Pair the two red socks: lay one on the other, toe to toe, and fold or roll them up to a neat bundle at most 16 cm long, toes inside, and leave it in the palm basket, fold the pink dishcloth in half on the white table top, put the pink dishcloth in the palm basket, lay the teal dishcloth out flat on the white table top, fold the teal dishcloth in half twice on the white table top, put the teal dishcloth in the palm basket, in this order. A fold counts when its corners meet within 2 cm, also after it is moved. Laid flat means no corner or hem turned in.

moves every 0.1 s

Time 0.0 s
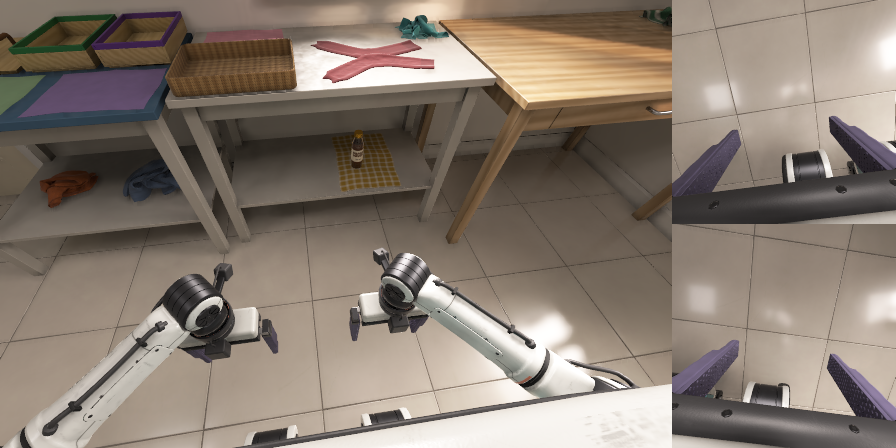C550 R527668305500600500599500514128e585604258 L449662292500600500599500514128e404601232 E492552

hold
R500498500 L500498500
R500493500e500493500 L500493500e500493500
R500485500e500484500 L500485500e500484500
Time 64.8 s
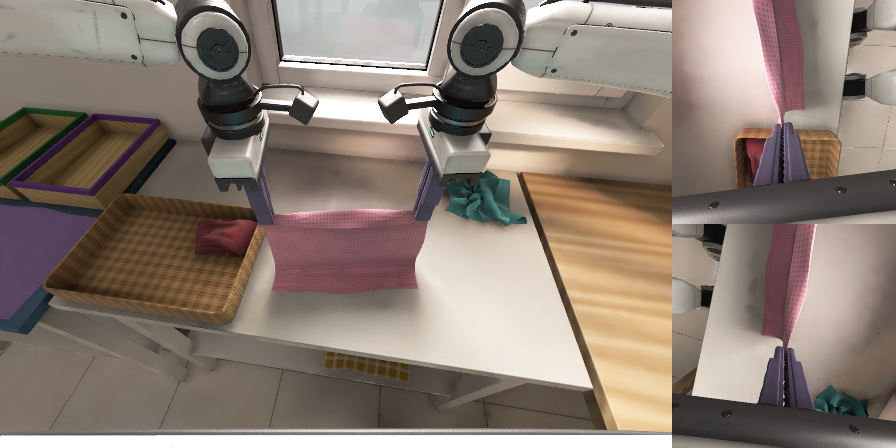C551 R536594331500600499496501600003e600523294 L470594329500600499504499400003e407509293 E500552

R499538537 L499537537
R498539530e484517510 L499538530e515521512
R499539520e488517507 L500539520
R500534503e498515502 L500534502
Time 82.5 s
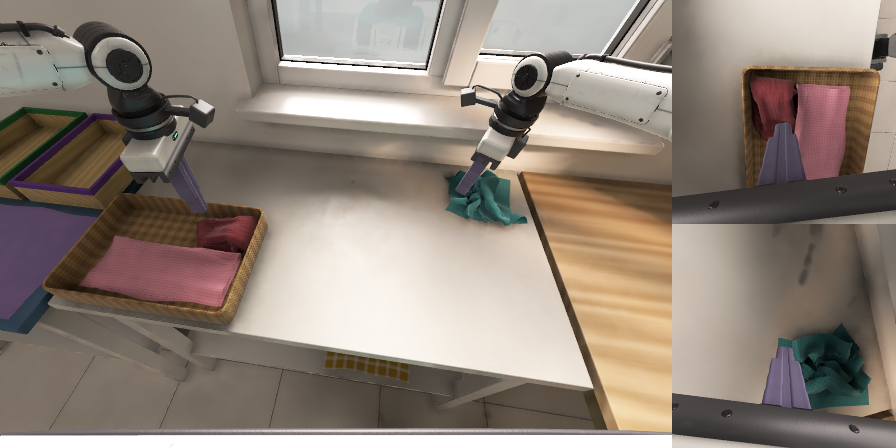C551 R572617368492599506552499585000e602535294 L434602340500600500503500400000e388518284 E500552

R503515499497484495500
R502515499498483495500
R503516499498484496500
R503516499498486496500
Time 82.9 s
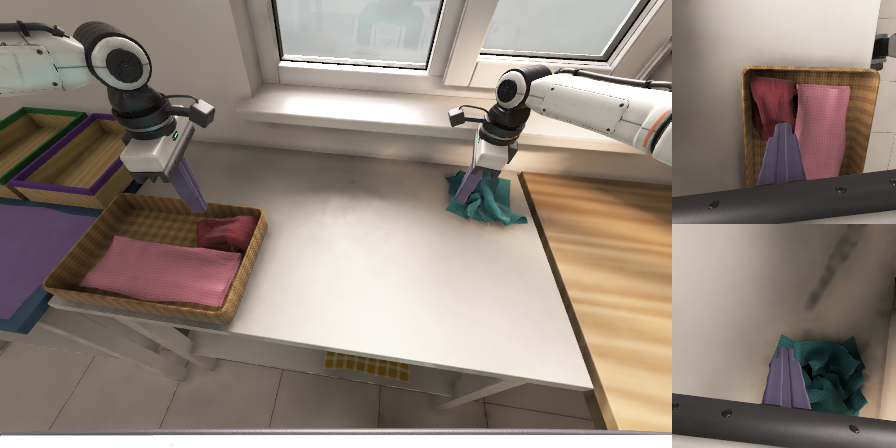C551 R573624368497600501530500595000e597538297 L434602340500600500503500400000e388518284 E500552

R502516500499490497500
R501516500500495498500
R500516500500498499500
R499515499
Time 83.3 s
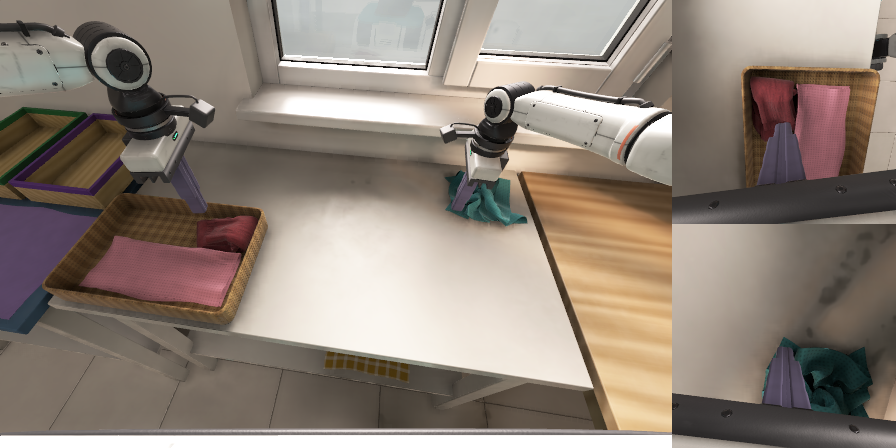C551 R573631367500600500522500597000e594542298 L434602340500600500503500400000e388518284 E500552

R497511499e497502501
R494507496
R486505490
R479505485
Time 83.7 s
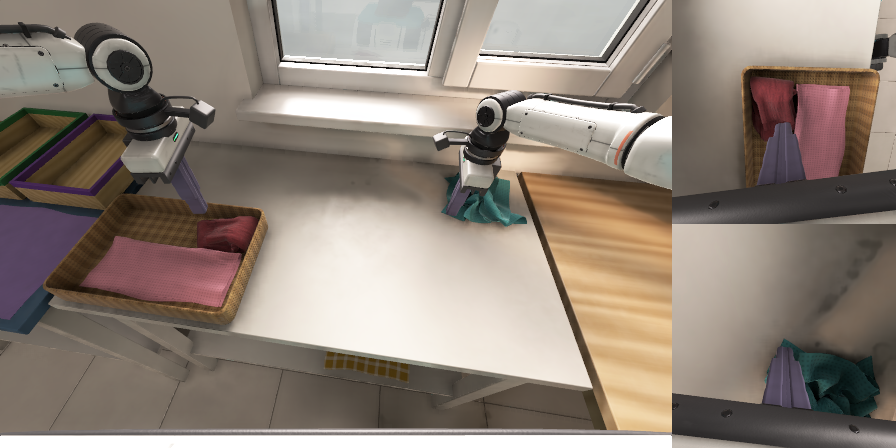C551 R569633365500600501522499597000e594543298 L434602341500600500503500400000e388518284 E500552

R471505480
R465505475
R460505472e500496501
R458505471e497496502
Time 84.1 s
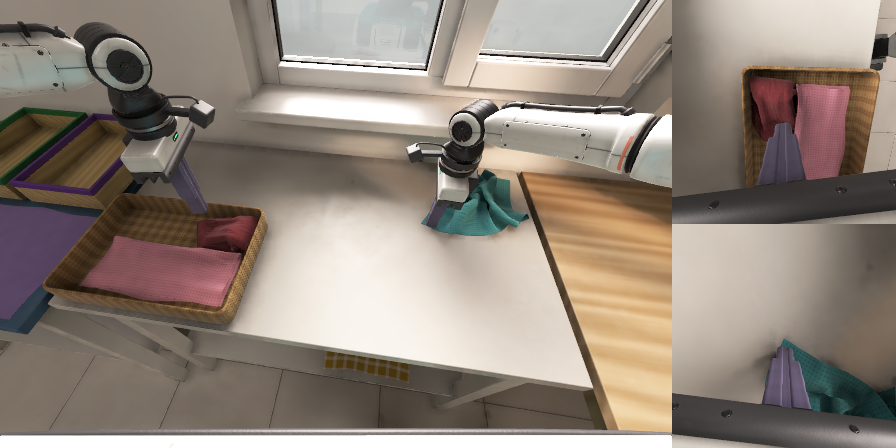C551 R554632355501600501523499597000e596540297 L434602341500600500503500400000e388518284 E500552

R457505470e494498503
R457505470e491499504
R457505470e487500506
R458505470e486502506
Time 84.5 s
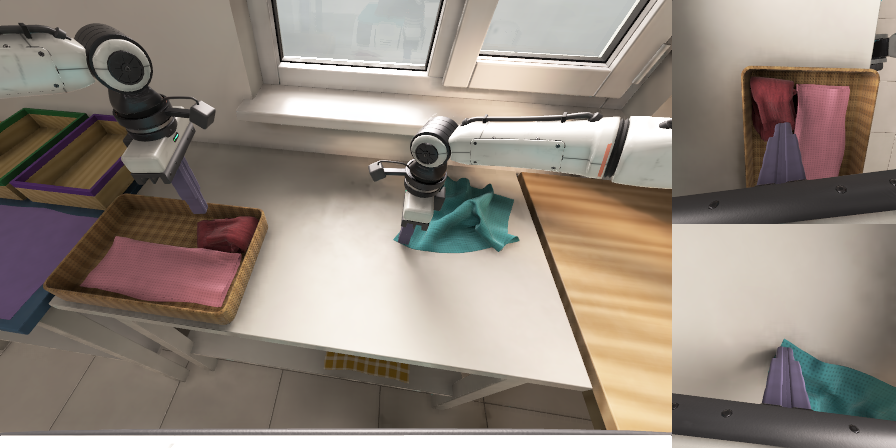C551 R536633343501600501522499597000e592539299 L434602341500600500503500400000e388518284 E500552

R458505470e483503507
R457505470e479503508
R457505469e477503508
R458505469e474504508
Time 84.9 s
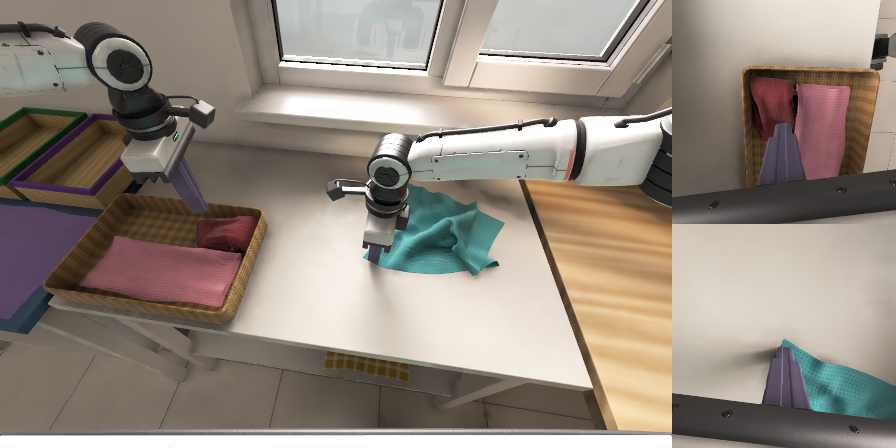C551 R518633331501600501522499597000e583538303 L434602341500600500503500400000e388518284 E500552

R458505470e473505507
R458505470e471506506
R458505470e469506505
R458504471e467506504
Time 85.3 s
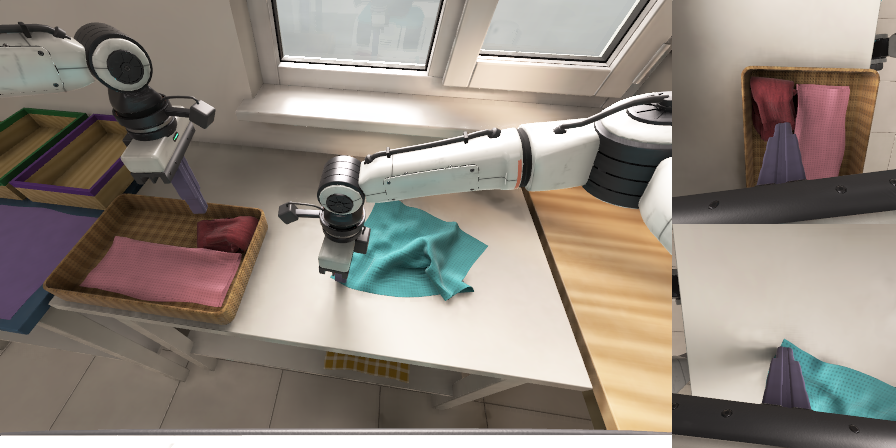C551 R500633319501600501522499597000e571540305 L434602341500600500503500400000e388518284 E500552

R463500474e472505502
R471495479e478502501
R483486487e489494501 L501500500
R495477495e501487501 L503501499
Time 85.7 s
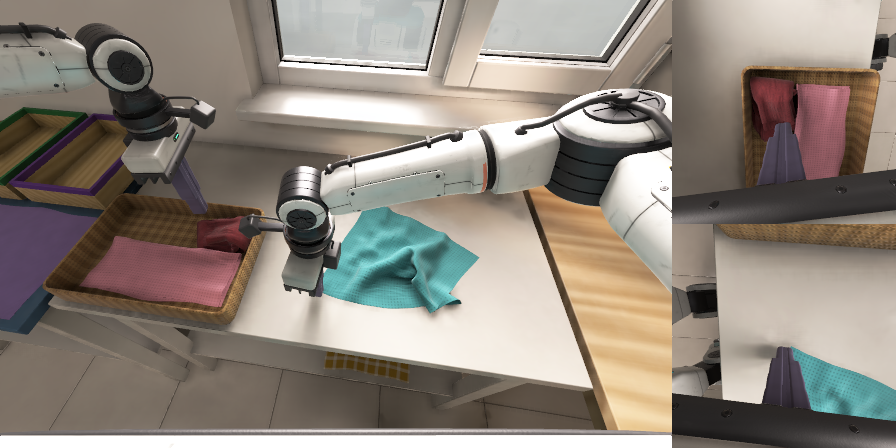C551 R490629311500600500522500597000e561539306 L435602340500600500504500400000e388518284 E500552

R510472501e514481501 L509501500
R524471505 L515503500e508497506
R535472508 L521504499
R542474511 L527505499
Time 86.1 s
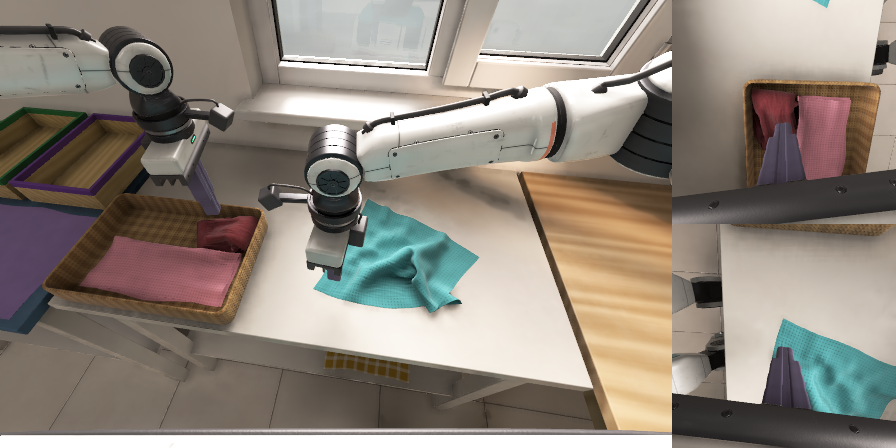C551 R501616314500600501523500597000e571531305 L442603340500600500503500400000e392517286 E500552

R546481511 L533507498
R548487512 L539507497
R550494512 L545507496e527500517
R552498512 L550508495e533498518
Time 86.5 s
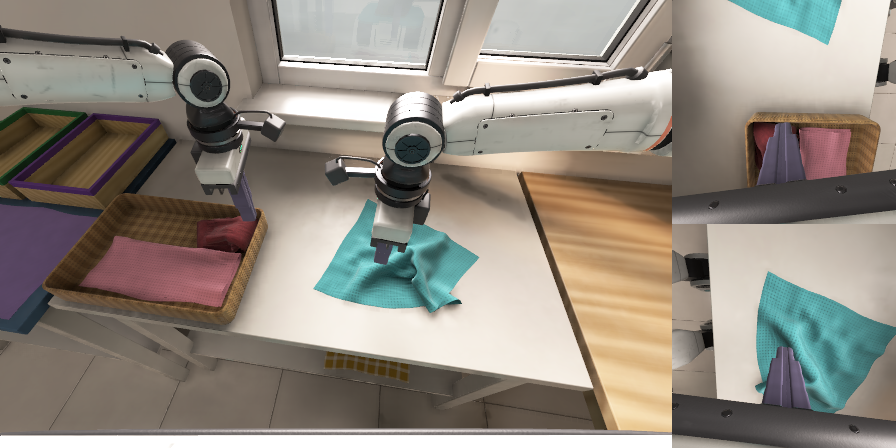C551 R523611320499600500523500597000e591527299 L460607339500600500503500400000e402518293 E500552

R552500512 L551508495
R551501513 L551508495
R549501512 L549507495
R546500511 L545507495e535505511
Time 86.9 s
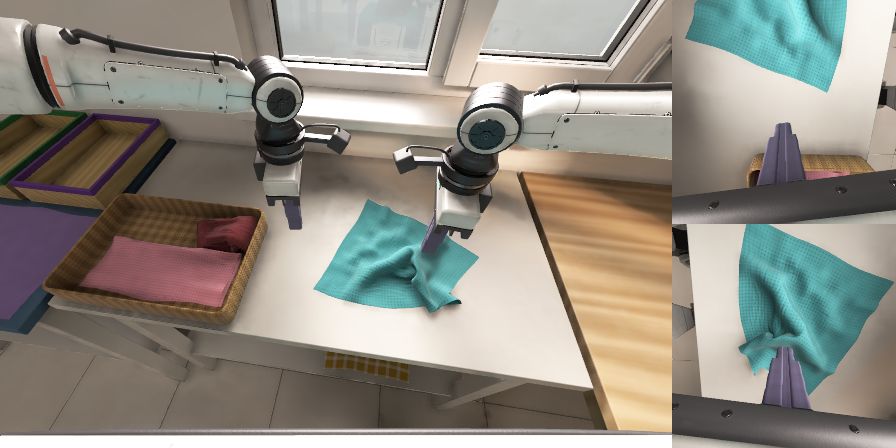C551 R545611325500600500522500597000e608528290 L482610337499600500503500400000e418520301 E500552

R535500508 L534505497e528502507
R522500506 L522503498
R510500503 L510501499
hold
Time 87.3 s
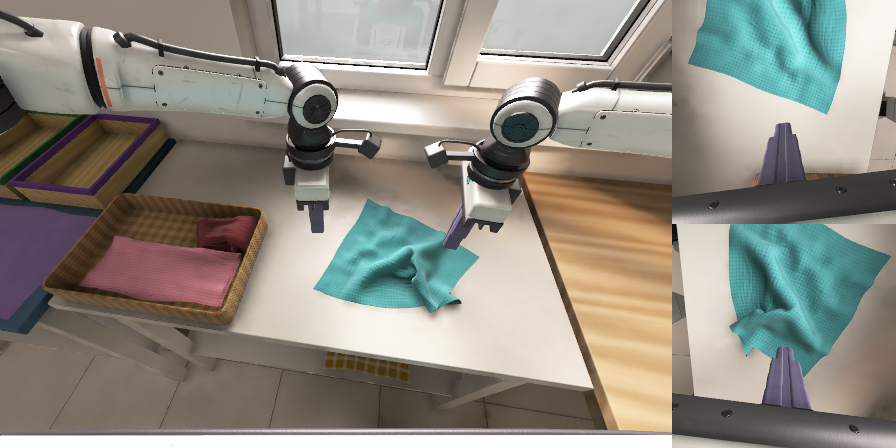C551 R554611327500600500522500597000e614528285 L490611336500600500504500400000e427521303 E500552

R500500500 L500500500
hold
R501500501 L500501499
R507503502 L501503493
R515507505e505500495 L503507484
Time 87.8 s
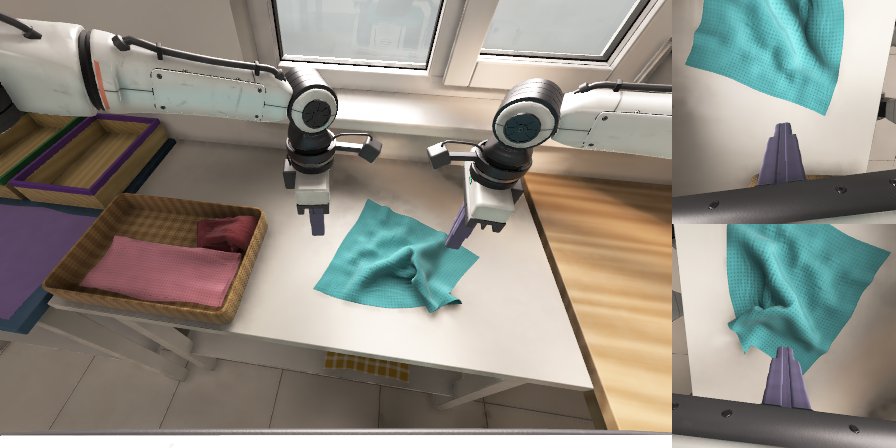C551 R556612328500600500522500597000e614529284 L491612334500600500503500400000e427521303 E500552

R527513509e509501491 L506513472
R535518512 L508518464
R533526510 L507525466
R525532508 L506531473
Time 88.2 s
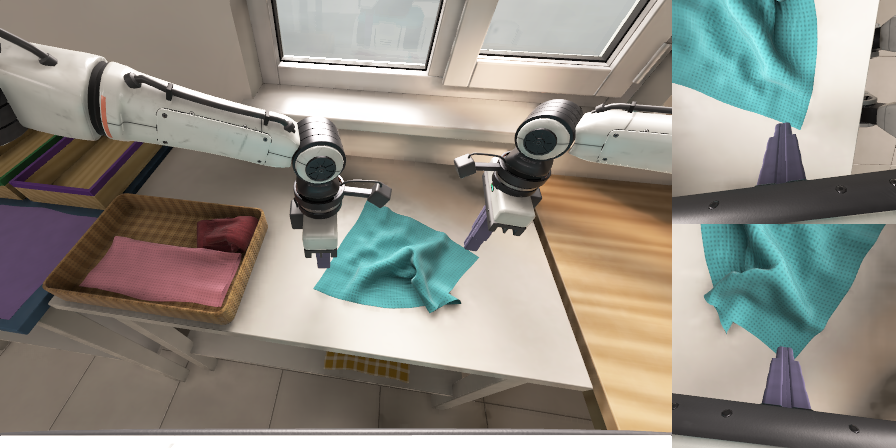C551 R568620332500600500523500597000e618532280 L494620321500600500503500400000e427523304 E500552

R514532505 L503532484e509514503
R506529503 L501529494e506513502
R500521503500499500500 L500522498500499500500e503511501
R498513505500498500500 L499514498500498500500
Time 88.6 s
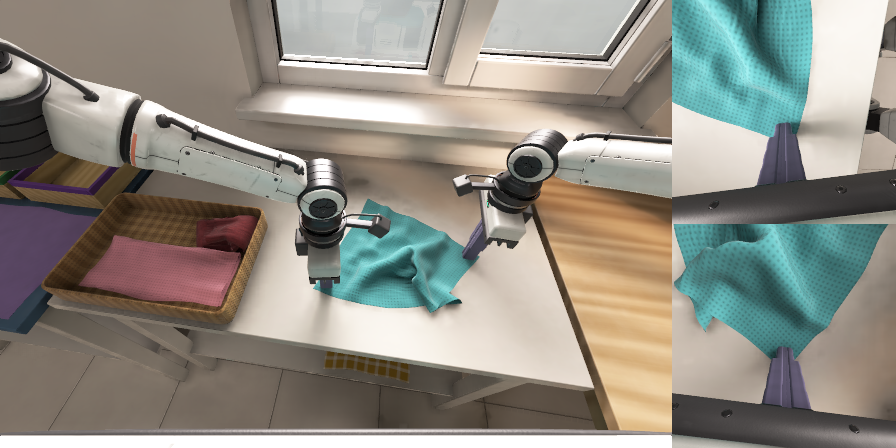C551 R571632334500600499521501598000e617536281 L495632317500600500504500400000e430528304 E500552

R495506510501495500500 L497506497500495500500
R493505516500492500500 L496504494500492500500
R491505523500490500500e483501516 L494504491499490500500
R489505526500488500500 L493504489499488500500
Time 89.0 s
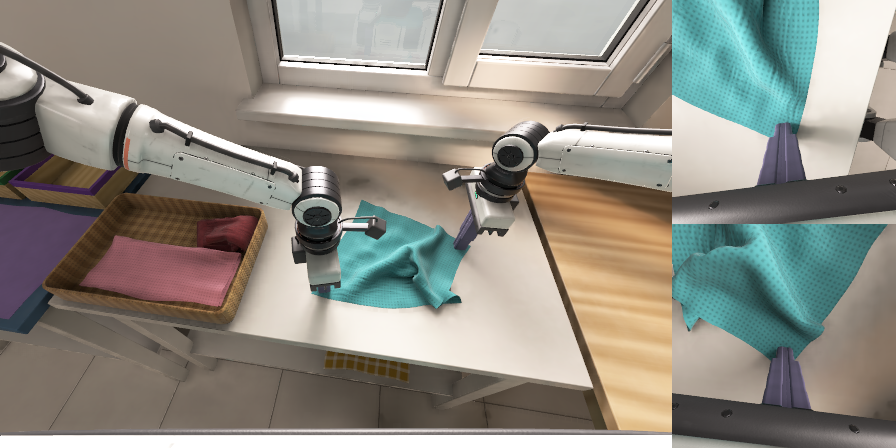C551 R568633342500600500509500600000e612538286 L493633314500600501517500401000e429529305 E500552

R489505528500488500500 L493504489499487500500
R489505528500488500500 L493504488499488501500
R489505528500487500500 L492504489499488501500
R488504527500487500500 L492504489499488500500
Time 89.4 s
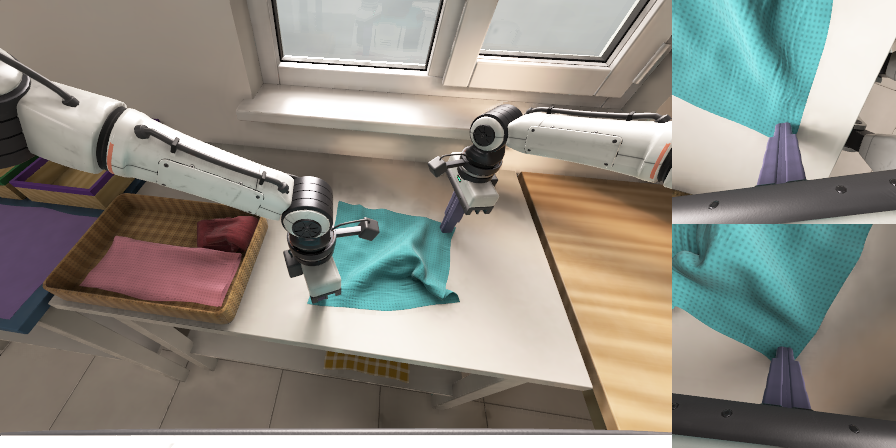C551 R564633354500600499490501600000e602540294 L491633310500600501535501406000e426528304 E500552

R489502525501489500500 L493502489499488500500
R491498521501491500500 L494498491499490501500
R494490513 L496490496499494500500
R496482505500500500500 L500481501500497499500
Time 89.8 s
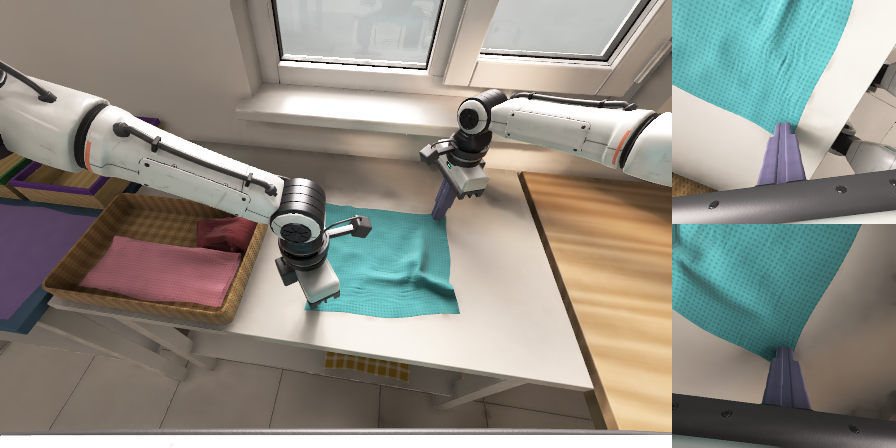C551 R560630361500600500480500598000e594541298 L489630307501600500546500411000e423526303 E500552

R497479496501506500500e506485499 L505479508501500498500e497487498
R497481488501512500500 L509481514502502496500e498489498
R497483484500516500500 L512483519503502494500
R496485482499518500500 L513484522503502494500
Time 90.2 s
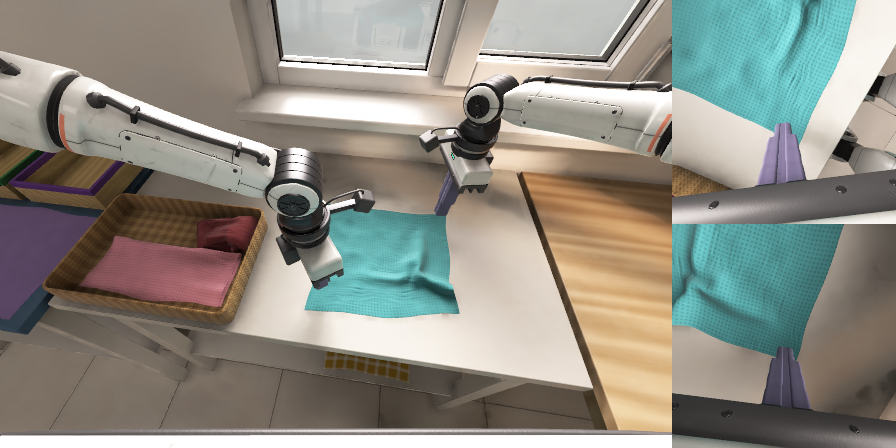C551 R559623357500600501496499600000e599535296 L492623312506600503545500410000e421522302 E500552

R495486480499517500500 L514485524503502494500
R496488478500516500500 L514487526503501494500
R495490473500512500500 L516490532503498494500
R493494467499508500500 L518493539504494494500e510504503
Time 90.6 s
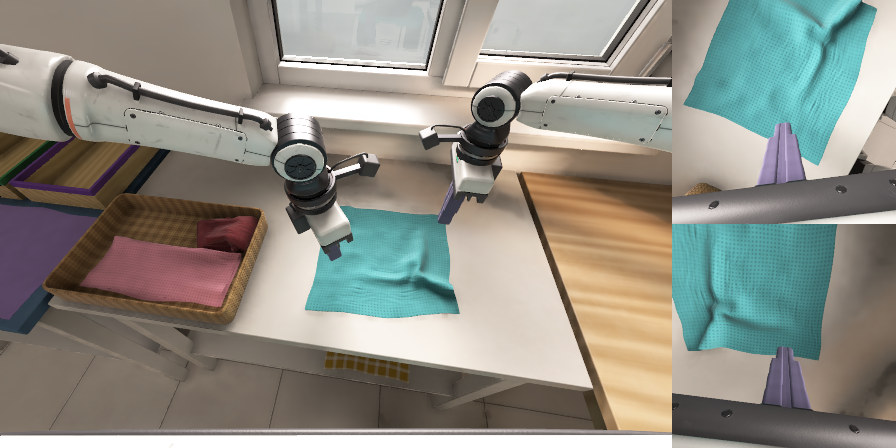C551 R556617345500600501520499598000e605532292 L500616327516598508545500411000e421523302 E500552

R492496462e515492488 L521496544504491495500e516504504
R491498458e516493487 L522497547504489495500e521508505
R491499456e515496487 L522497549504487495500e524510505
R491499456e513498488 L521498550504487495500e525510504
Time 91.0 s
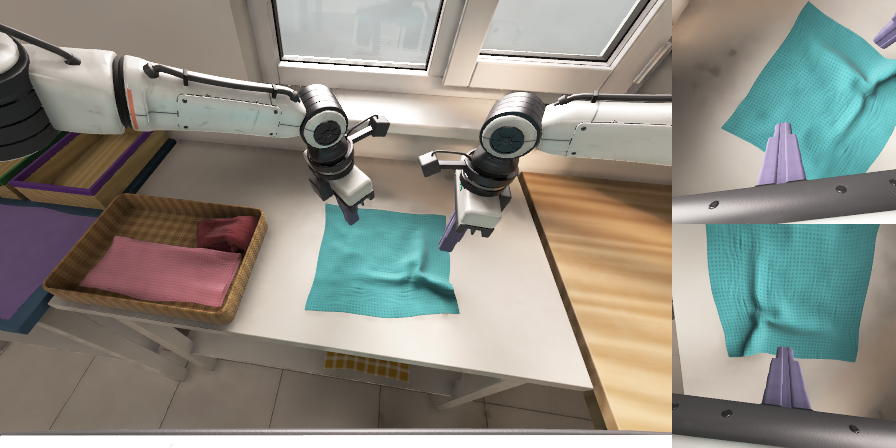C551 R553616326500600501522499598000e612529286 L509615348521596516560500420000e430526304 E500552

R491499458e512498489 L521499548504488495500
R492499461e508499492 L520498544504489496500
R494499470e505499495 L515498534503491497500
R496499481 L510499523502494497500
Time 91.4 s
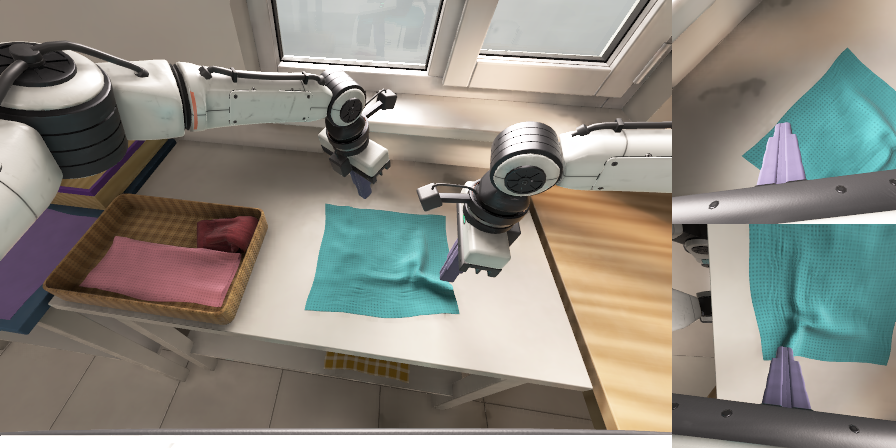C551 R550616311500600501522499598000e616529283 L516615365523594523571500430000e442531305 E500552

R497500490 L505500512
hold
L501500500501500500500
hold
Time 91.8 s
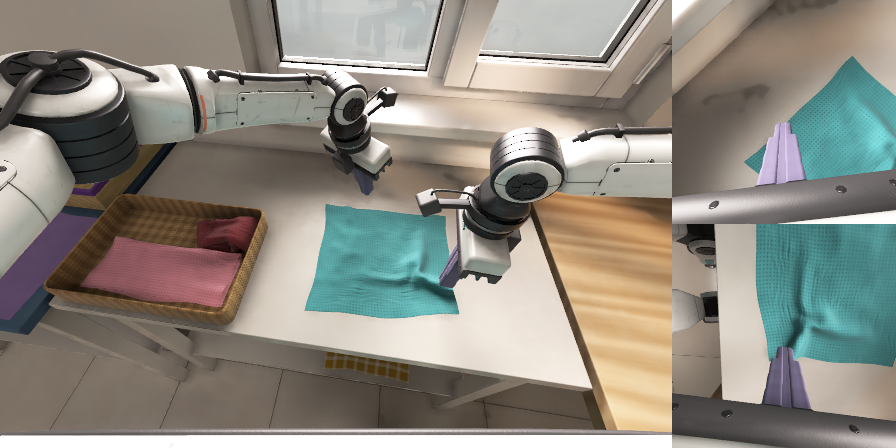C551 R549616310500600500522500598000e616529282 L517615367524594524572500431000e444532305 E500552

hold
R502501498 L495501501500503501500
R503503497 L489502501499506502500
R505505495 L482504502498510502500
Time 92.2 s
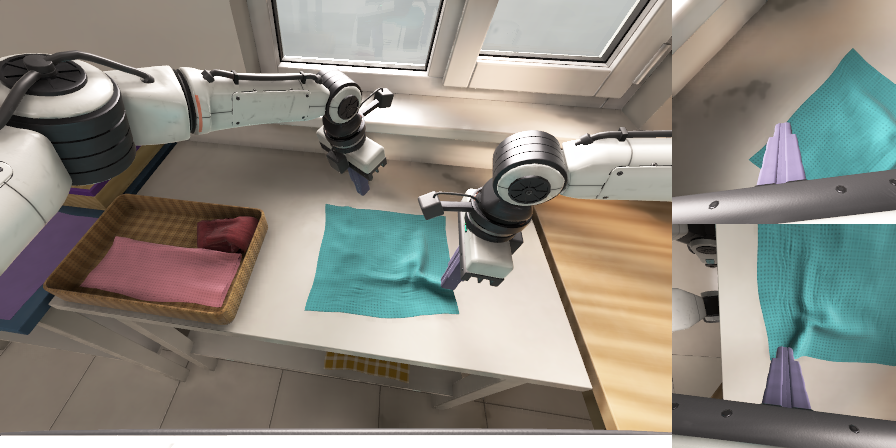C551 R550616309500600500522500598000e617529282 L514615367524595522567500426000e443533305 E500552

R507506493 L476507504497514503500
R509508492500501500500 L472510505497516504500
R509512492 L474512504497516504500
R506519494 L479519503498512503500
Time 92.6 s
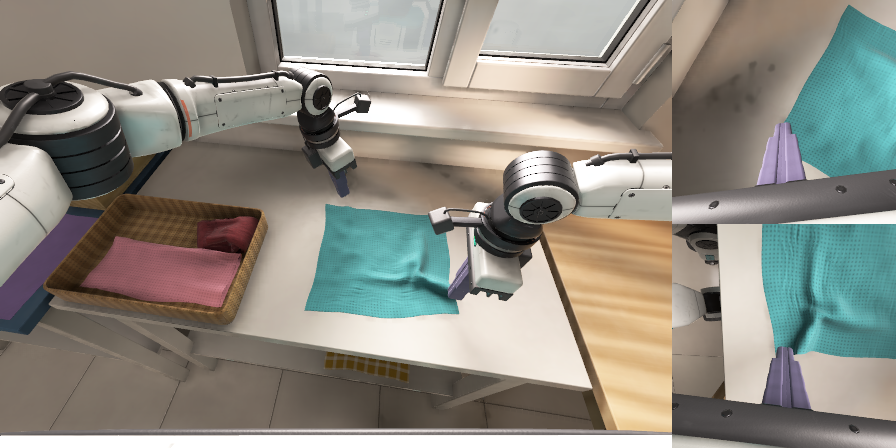C551 R554621306500600500523500597000e620531278 L503620369523597512549500413000e439538305 E500552

R504526495 L486527502499508502500
R502528498 L493529501
R500525499 L499525501500501501500
R500518498 L500518500
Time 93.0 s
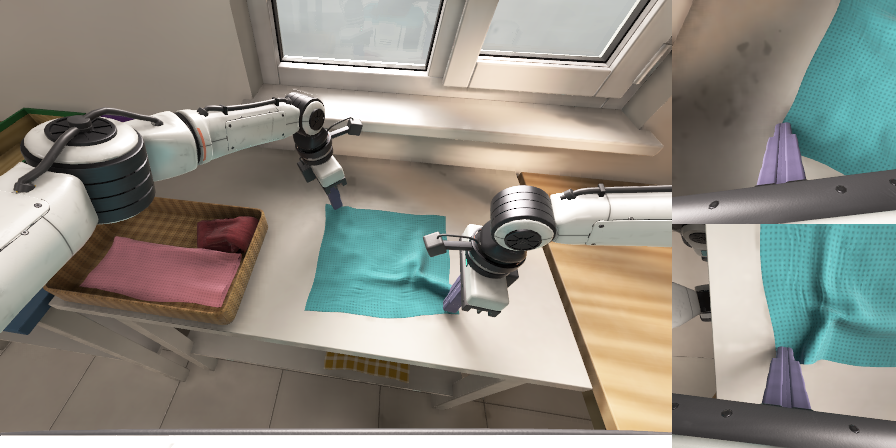C551 R554632304500600500522500597000e619536279 L500632369522597510544499410000e441545304 E500552

R501511496 L499511500
R500505492500501500500 L498505500500501500500
R500504485500502500500 L497504499500502500500
R501501483e505497495 L497501499
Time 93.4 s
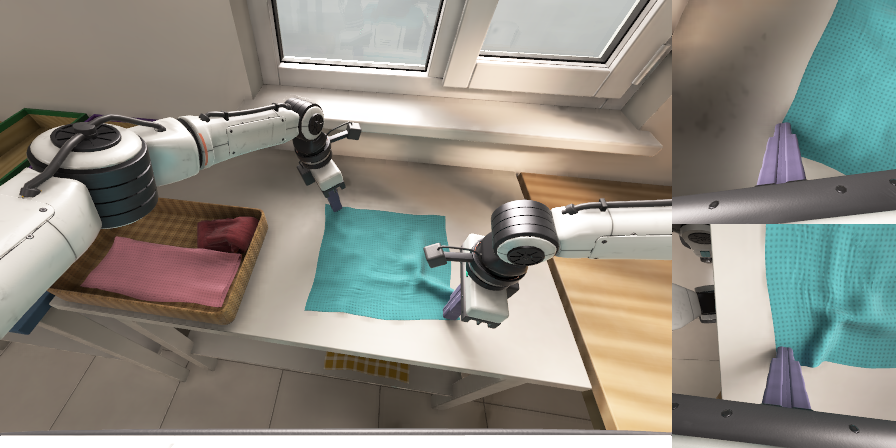C551 R554633301500600501524499597000e620538278 L500633369523597510542500409000e442547304 E500552

R501496484499501500517e504496495 L496496498500501501517e494493502
R500488490499501500500 L496487495e488486502
R500480496499501500528 L495479489500501500528e479483502
R501478500 L493479476500502500500e470479501
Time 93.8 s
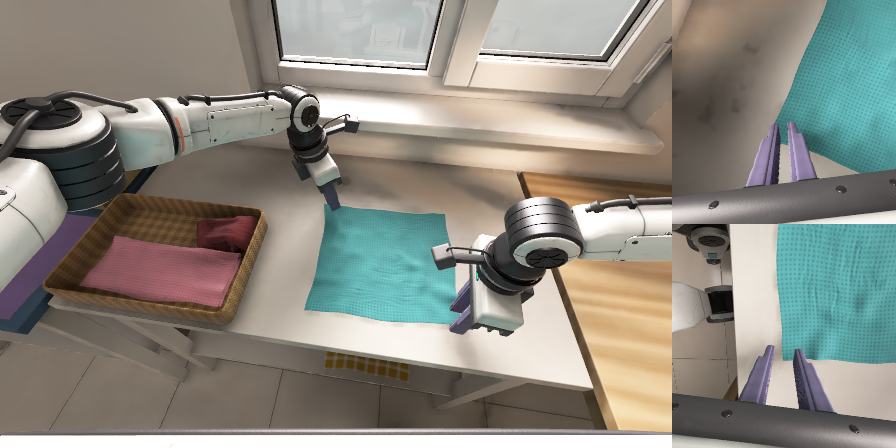C551 R555627297500600500525500597028e622534276 L498626365522597510541500409023e436541305 E500552

R501481503500499500506 L490484464499503501521e465476498
R501487504500498500500 L490488456499507503500
R500492505500497500506 L491493452499511505506
R501496506500497500500 L493497450498514507500
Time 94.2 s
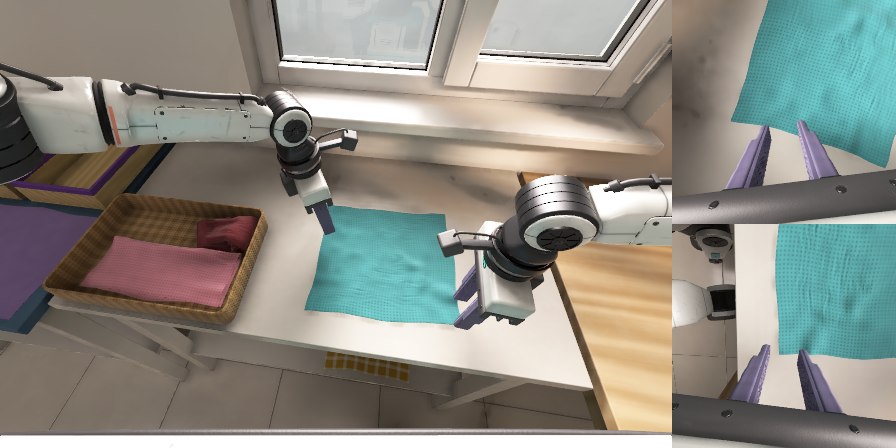C551 R555621299500600500522500598040e623532275 L494621346518598508529502404039e422532303 E500552

R501498506500496500508 L494499450498516508509
R501499506500496500500 L494499451498517508500e498487499
R501500506500496500500 L495499451498517508500e500486499
R501500505500496500500 L495500453498517508500e503491500
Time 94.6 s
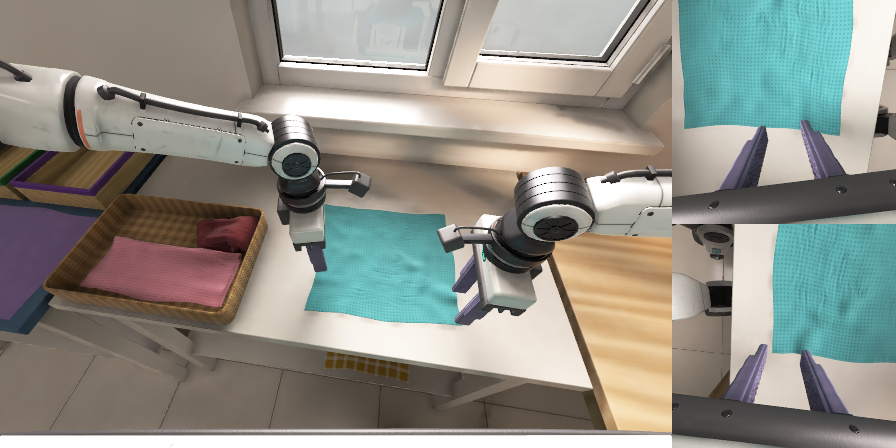C551 R555621302500600500516500599048e622531275 L491621324507600503504502400048e420526302 E500552

R501499505500496500500 L495500456498516507500e504492500
R500499504500497500500 L496499467498512505500
R500500502500498500500 L498500479498507503500
L499500490499503502500
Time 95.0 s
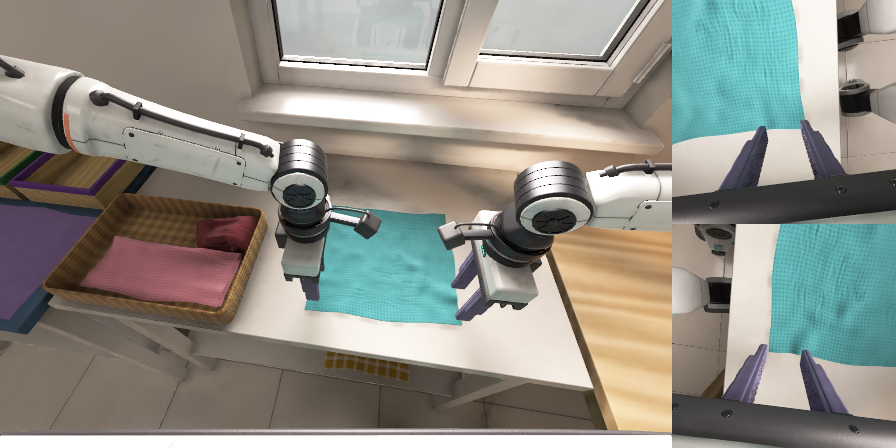C551 R555621303500600500512500599048e622531276 L490621311501600500489500401048e421524302 E500552

hold
hold
hold
R500508501500499500500 L500508500
R501516503 L500516500500499500500
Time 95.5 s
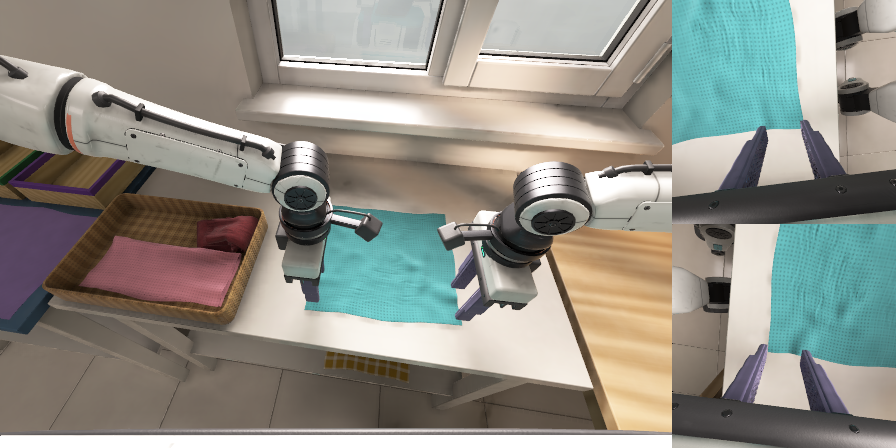C551 R556622303500600500511500599048e622531276 L490622311500600500488500401048e422525303 E500552

R501523504500498500500 L499523500500498500500
R500525504 L499525501500498500500
R500520503 L500521501
R500513502500499500486 L499514501500500500486
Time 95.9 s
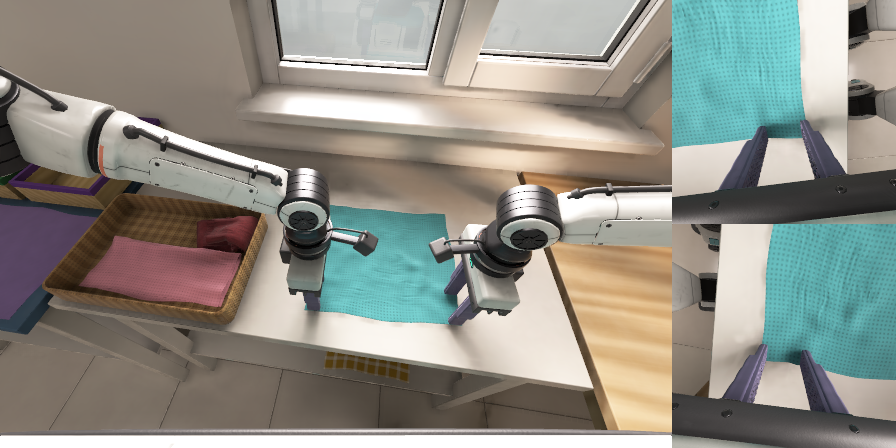C551 R556632305500600500510500600048e620536278 L490632311500600500491500400048e423531303 E500552

R500507502 L499507501
R500505502500500500490 L499504501500500500490
R500505502500500500490 L500504502500500500490
R501505501500500500490 L500504502500500500490
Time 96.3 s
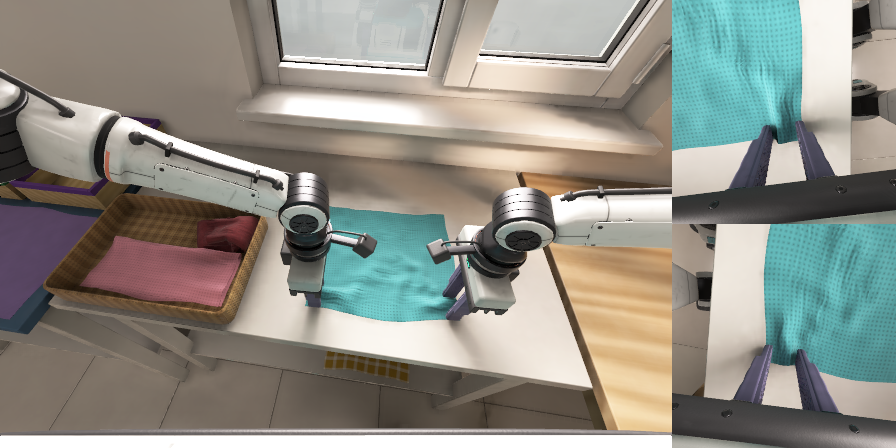C551 R556633306500600500509500600034e620536279 L490633312500600500491500400034e423532304 E500552

R501505502500500500490 L500504503500500500490
R501505502500500500490 L500504503500500500490e503500501
R501505502500500500490 L499504502500500500490e502498500
R501505501500500500490 L499504502500500500490
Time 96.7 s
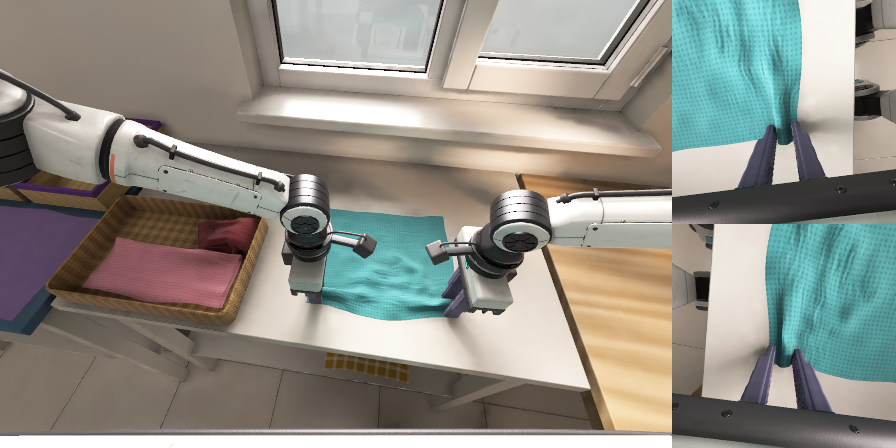C551 R556634307500600501509499600027e619537279 L490634313500600500491500400023e424532304 E500552

R501505501499501500490 L499504502500500501490
R501505502499501500490 L499504503499499501492
R502505502500500500490 L499504503500499500493
R502505500500500500492 L499504502500500500494
